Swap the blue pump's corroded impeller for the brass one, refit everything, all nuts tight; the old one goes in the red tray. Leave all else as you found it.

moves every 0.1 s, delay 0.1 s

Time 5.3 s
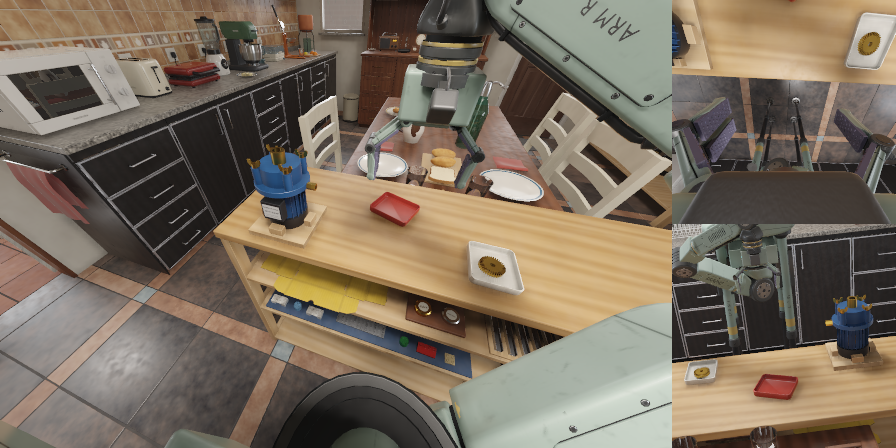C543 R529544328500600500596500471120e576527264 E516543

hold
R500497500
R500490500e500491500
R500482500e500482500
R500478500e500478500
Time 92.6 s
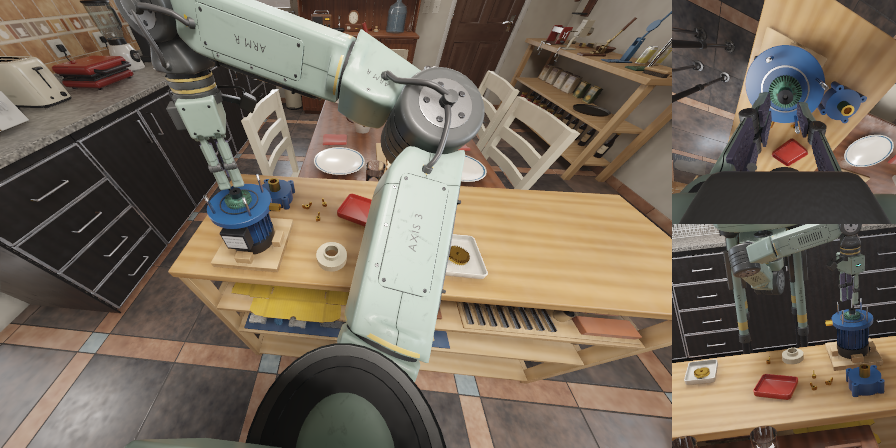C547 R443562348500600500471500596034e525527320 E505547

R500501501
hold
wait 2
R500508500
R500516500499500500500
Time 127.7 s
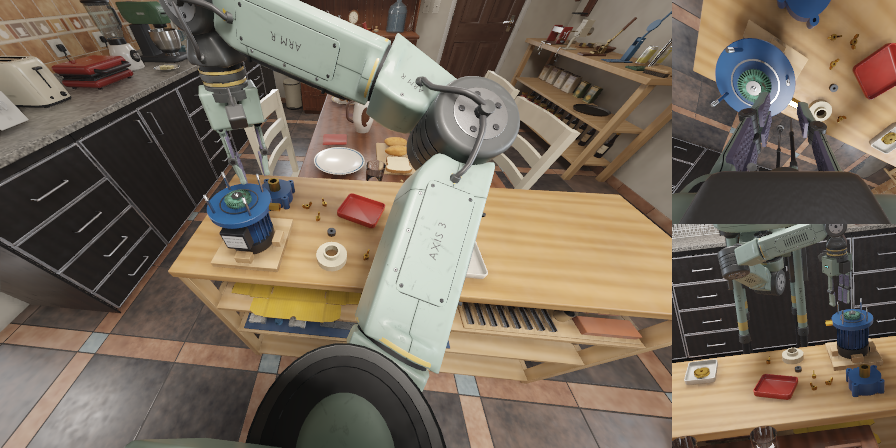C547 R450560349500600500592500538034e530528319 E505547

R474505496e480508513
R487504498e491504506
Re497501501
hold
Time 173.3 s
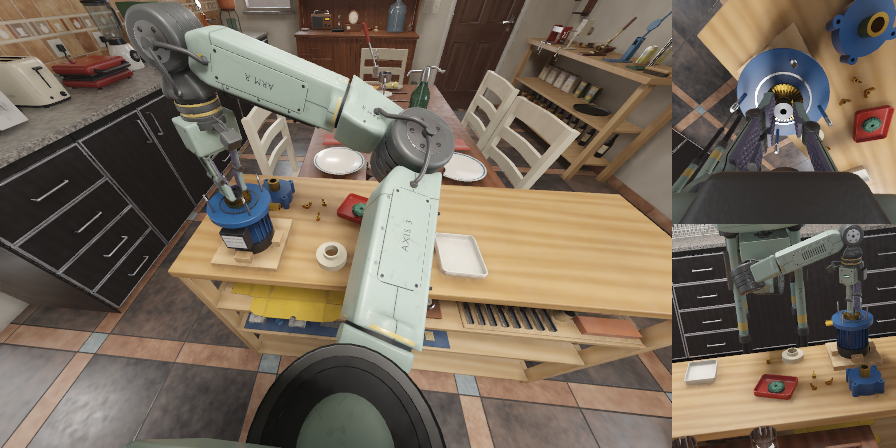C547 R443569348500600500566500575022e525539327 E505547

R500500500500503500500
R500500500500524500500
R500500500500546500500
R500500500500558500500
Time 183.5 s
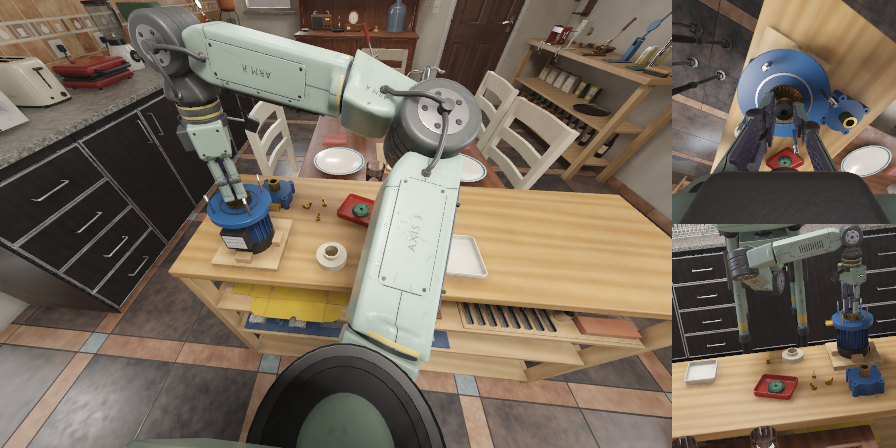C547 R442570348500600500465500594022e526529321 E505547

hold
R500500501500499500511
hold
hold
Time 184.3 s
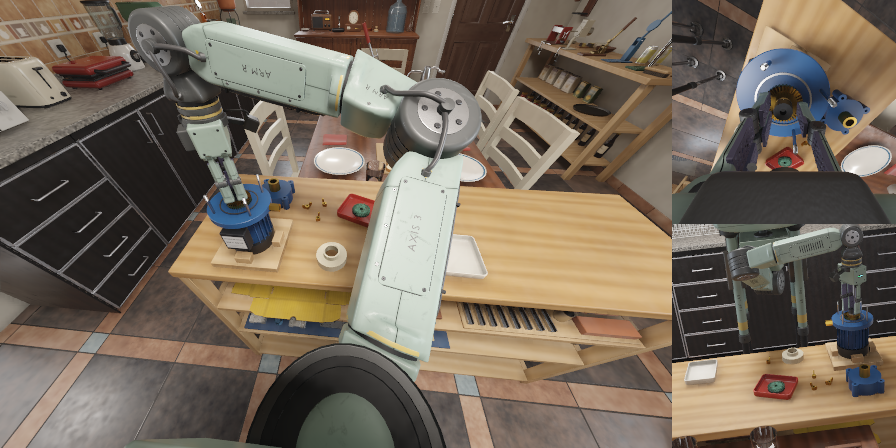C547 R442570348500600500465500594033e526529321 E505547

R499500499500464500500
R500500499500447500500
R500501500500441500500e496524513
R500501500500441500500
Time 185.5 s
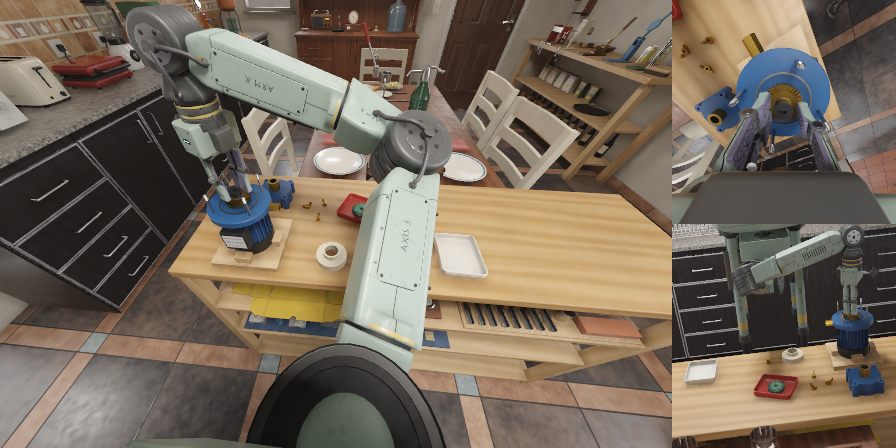C547 R442570347500600500463500407033e524540328 E505547

R501500500500441500500e501499499
R500500501499441500500e500503501
R500500501499440500500e501498499
R500500500500440501500e500500500
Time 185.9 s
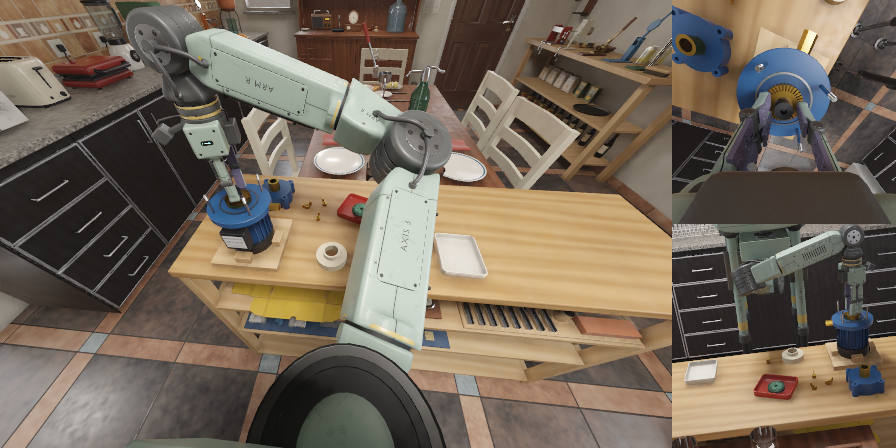C547 R442570348500600500546499411033e524541328 E505547

R500500500500440501500e501498499
R500500500500440500500e499502501
R500500501500441500500e500500500
R500500500500440500500e501498499
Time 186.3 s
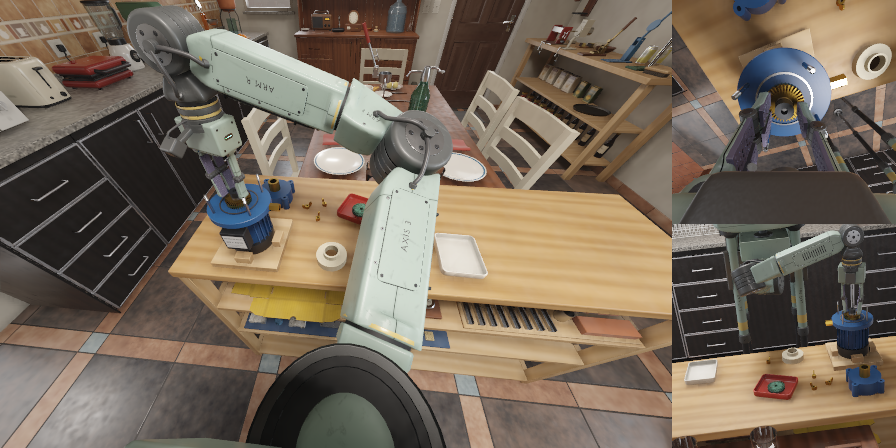C547 R442570348500600500597500477033e525541328 E505547

R500500500500440500500e500498499
R500500500500441500500e500500500
R500500501500441500500e499502501
R500499500500453500467
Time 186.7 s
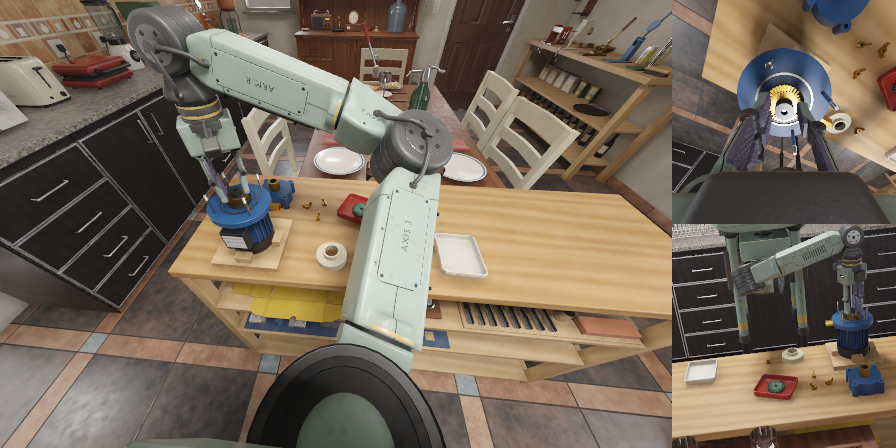C547 R442570348500600500581500559033e525540328 E505547

R500500500500476500500
R499500500500493500500
hold
hold
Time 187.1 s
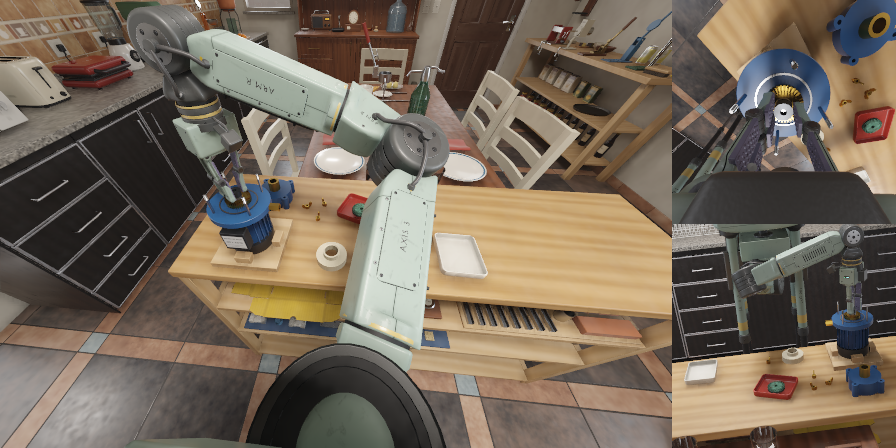C547 R442570348500600500566500575023e524542328 E505547

hold
hold
hold
R500500499500513500500
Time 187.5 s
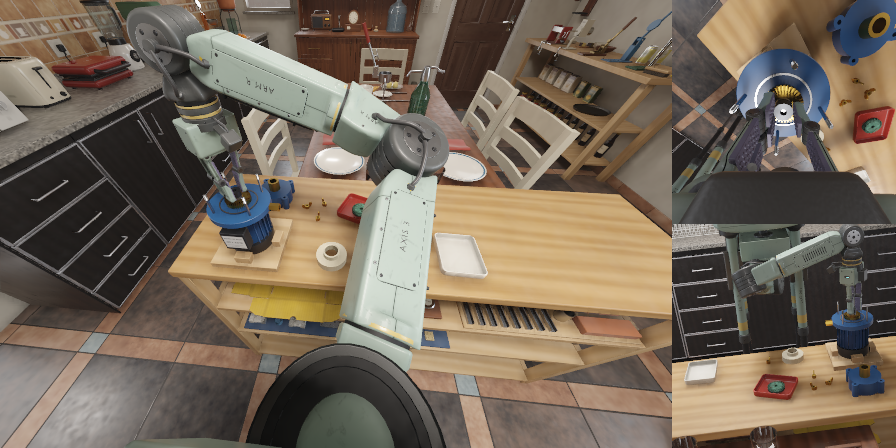C547 R442570348500600500566500575022e524542328 E505547

R500500499500536500500
R500500499500554500500e505479489
R500500499500559500500
R499500499500560500500
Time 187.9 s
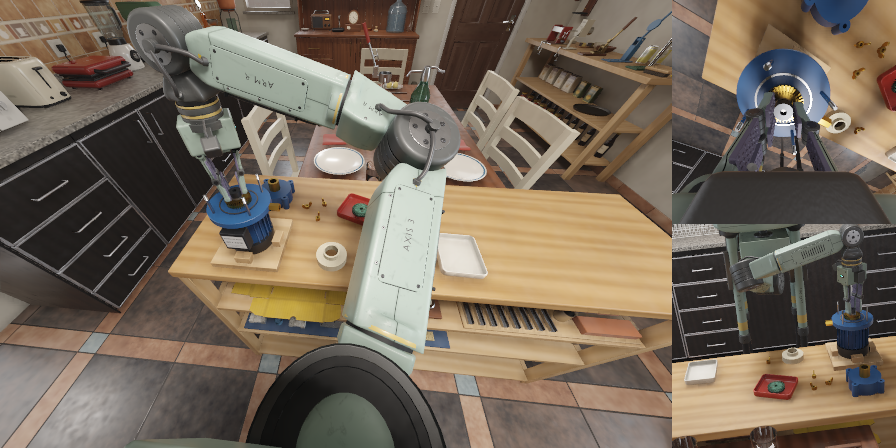C547 R443570348500600500598500520022e526535325 E505547

R499500499500561500500e501488493
R499500499500560500500e500499499
R499500499500560500500e500500500
R499500499500560500500e499502502
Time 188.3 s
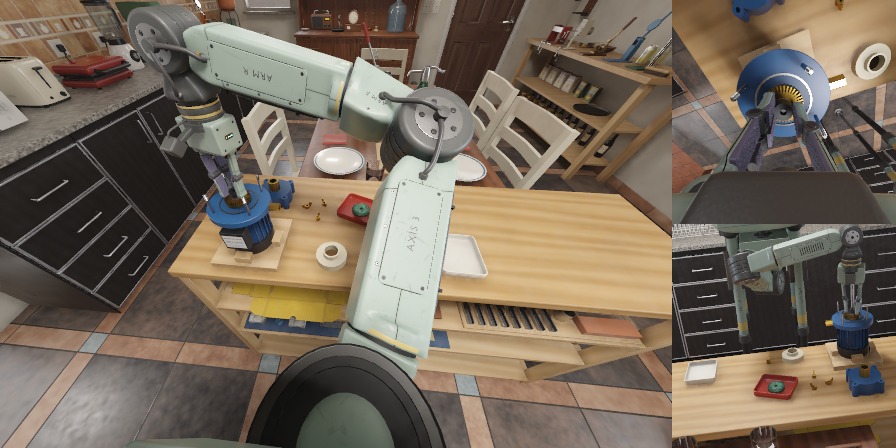C547 R443570348500600500578500438022e526532323 E505547

R498500499500560500500e499498500
R498500499500560500500e499500500
R498500500500559500500e499500500
R498500500500560500500e499500500
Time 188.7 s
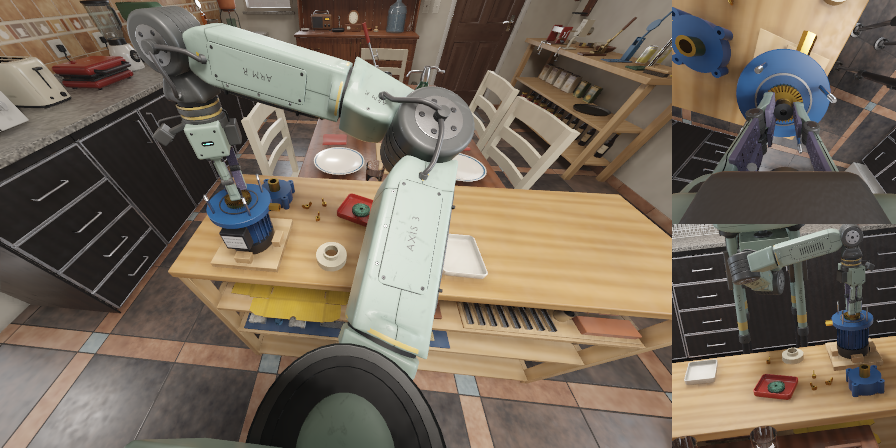C547 R443570348501600500504500400022e526532323 E505547

R498500500500561500500e500501501
R498500500500560500500e500498499
R498500501501559500500e500500500
R498500501501561500500e500499499
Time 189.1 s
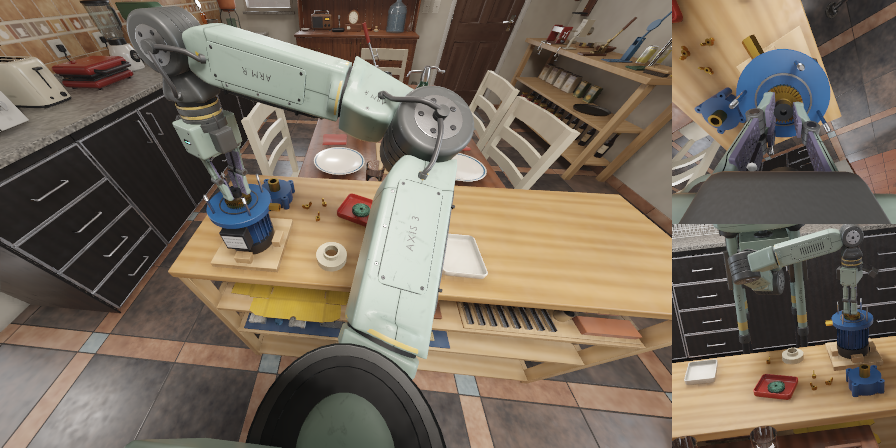C547 R443570347500600499426500432022e526532323 E505547

R499500501501561500500e500500500
R499500501501561500500e500503502
R499500501501561500500e500500500
R499500501500559500500e499500500
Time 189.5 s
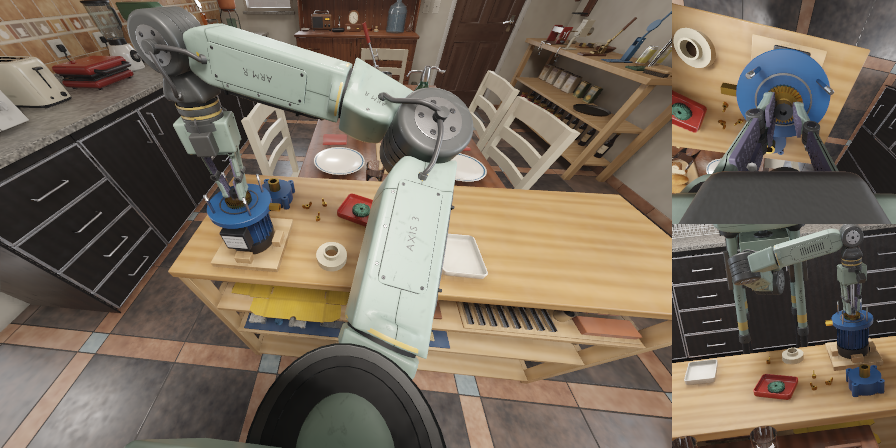C547 R442570347500600500401500513022e526532323 E505547

R499500501500560500500e500500500
R499500501500560500500e500499500
R500500501500560499500e500496498
R500500501500546499500e499502501
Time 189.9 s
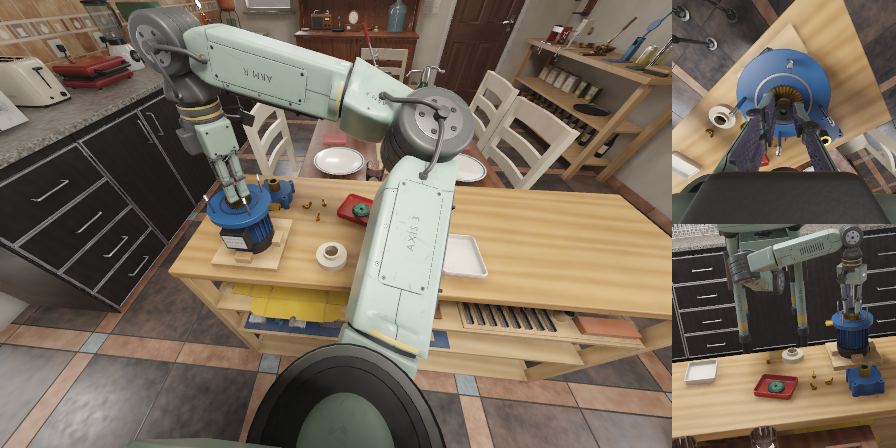C547 R442571348499600500438500578022e526532323 E505547

R500500500500523500500
hold
R500500500500501500500
hold
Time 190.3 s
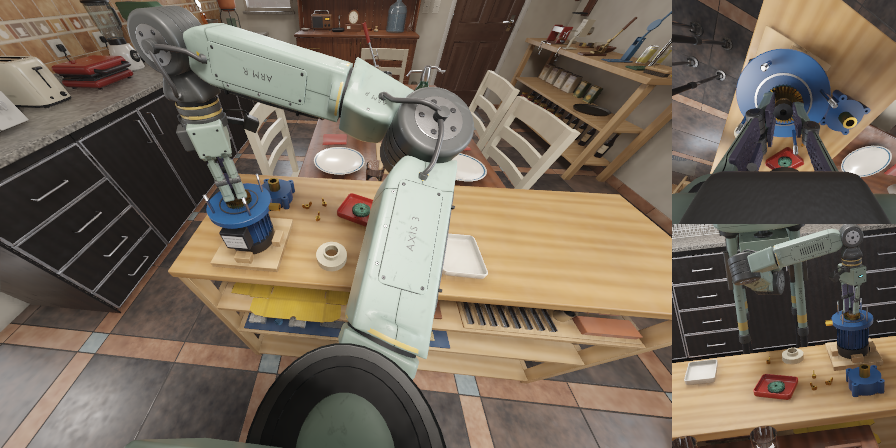C547 R442570348500600500465500594022e526532323 E505547

hold
R500500500500500500511
hold
hold
hold
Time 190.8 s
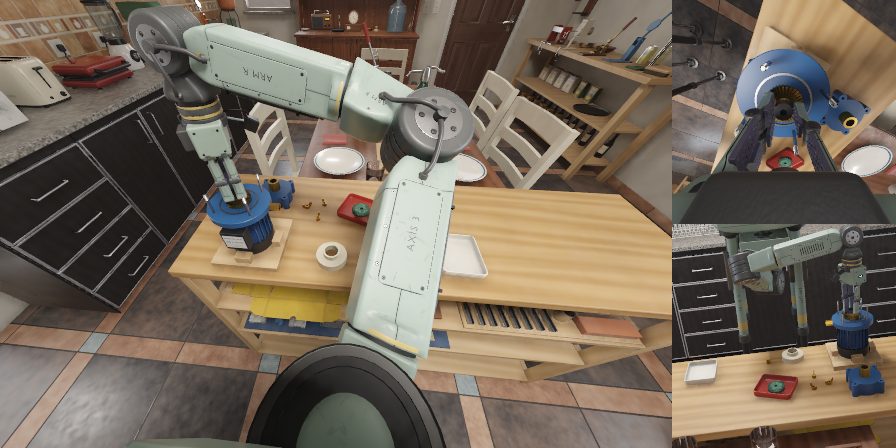C547 R442570348500600500465500594027e526532323 E505547

hold
hold
R500500500500487500500
R500500500500464500500
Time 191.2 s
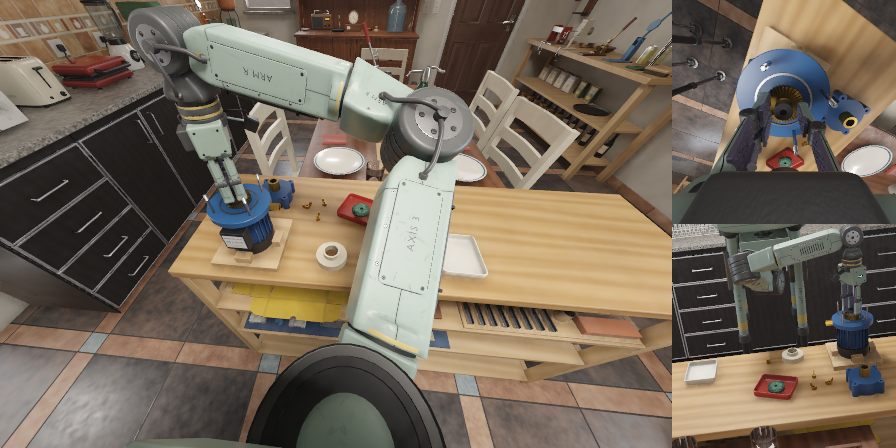C547 R442570348500600500459500591033e526533323 E505547

R500500500500447500500e496521512
R499500500500442500500
R499501499500440500500e497511506
R500501499500440500500
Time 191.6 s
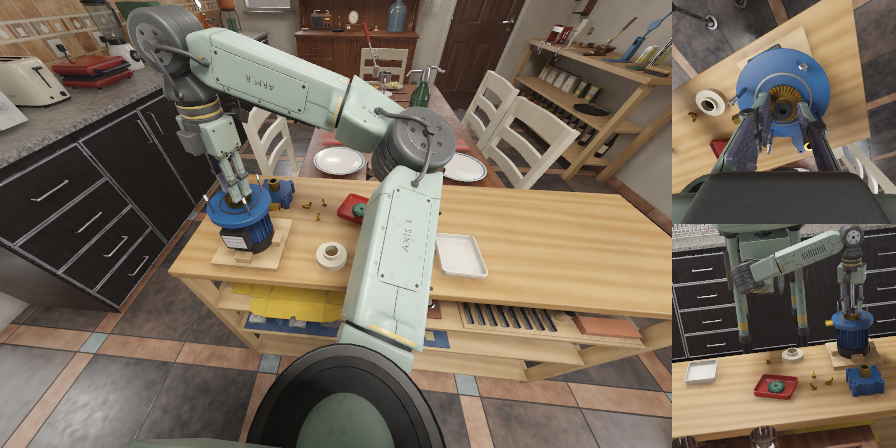C547 R442570348500600500406500533033e525540327 E505547

R501500500500440500500e500500500
R500500500500440500500
R500500500500440500500e500497499
R500500500500441500500e500499500
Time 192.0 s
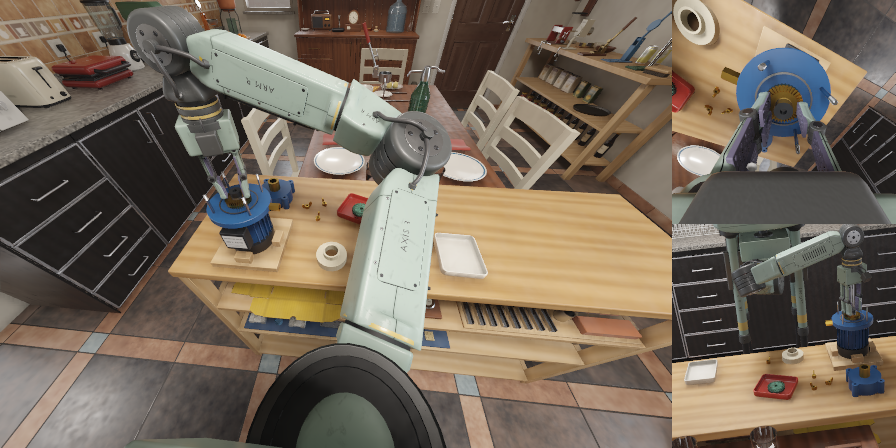C547 R442571348500600500414500449033e524541328 E505547

R500499500500441500500e501496498
R500500499500441501500e500502501
R500500500500441500500e501499499
R501500500500441500500e500498499
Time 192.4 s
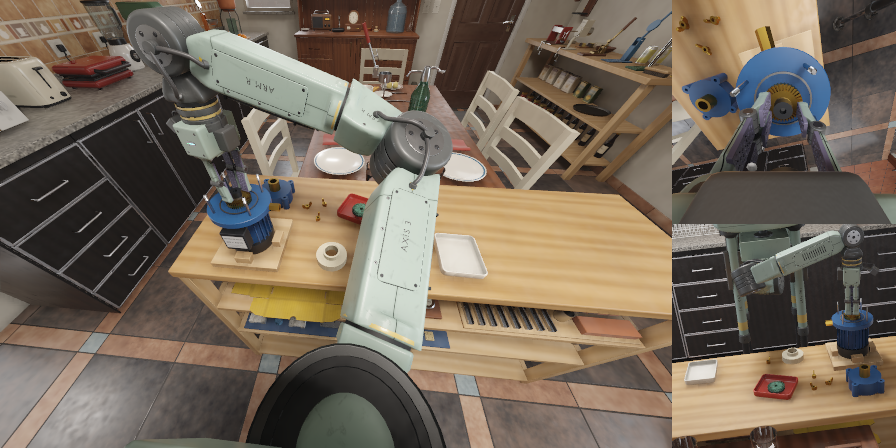C547 R442571347500600500482500402033e525541328 E505547

R500500500500440500500e500498499
R500500501499440500500e500500500
R500500501500440500500e500500500
R500500500500441500500e500502501
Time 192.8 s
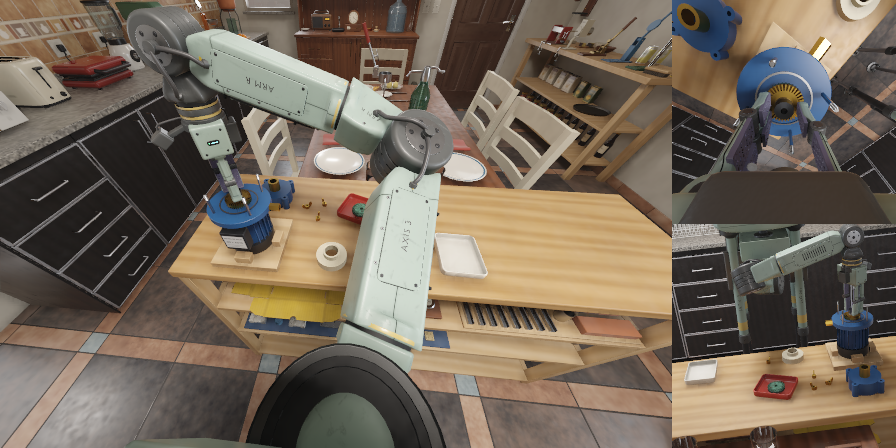C547 R442570348500600500564500423033e525540327 E505547

R500500500500441500500e500502501
R500500500500441500500e501498499
R500500500500441500500e500500500
R500500500500441500500e500499499
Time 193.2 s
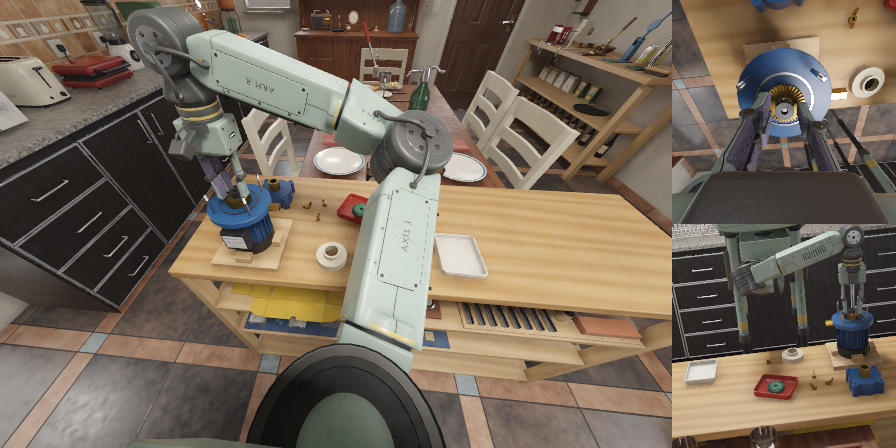C547 R442571348500600500600500499033e525540328 E505547

R500500501499441500500e499502501
R500500501500441500500e500500500
R500500500500453500467e501498499
R500500499500477500500
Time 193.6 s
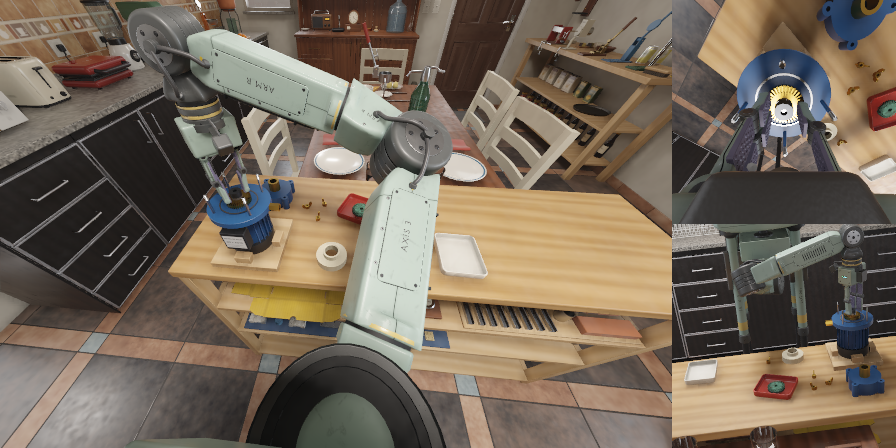C547 R442571348500600500570500571033e525540327 E505547

R500500500500494500500
hold
hold
hold
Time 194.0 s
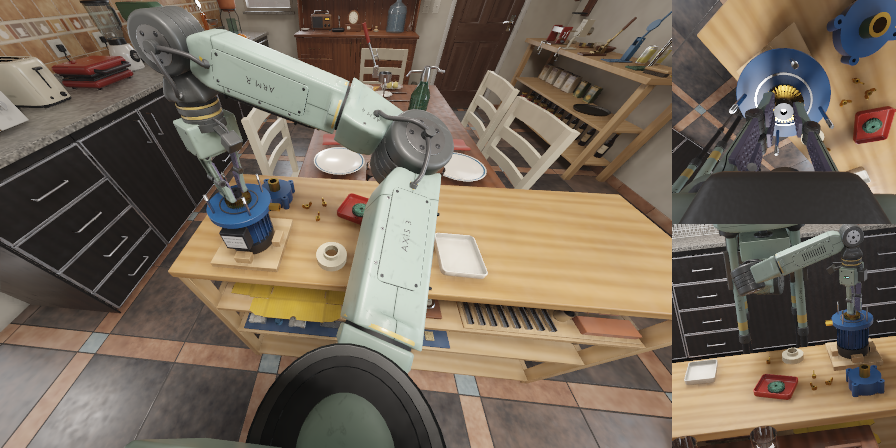C547 R443570348500600500566500575023e525540327 E505547

hold
hold
R499500500500513500500
R500500500500536500500
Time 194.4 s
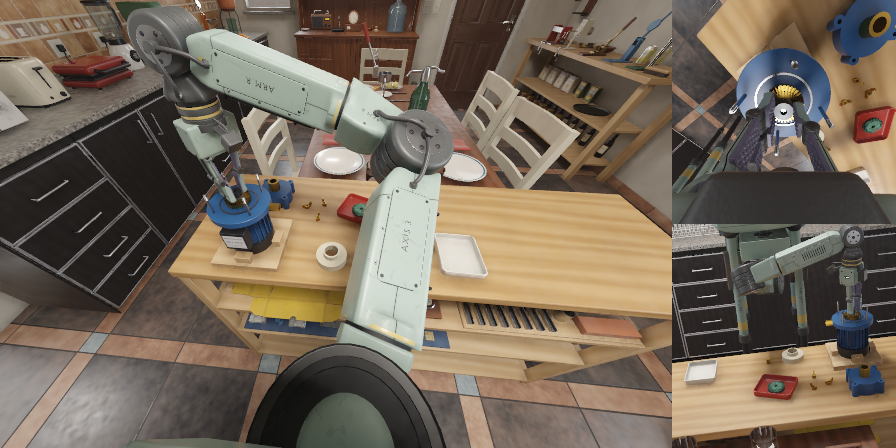C547 R442570348500600500571500570022e525540327 E505547

R500500500500554500500
R500500500500561500500e504475486
R499500500500561500500e502485491
R499500500500561500500e501492495
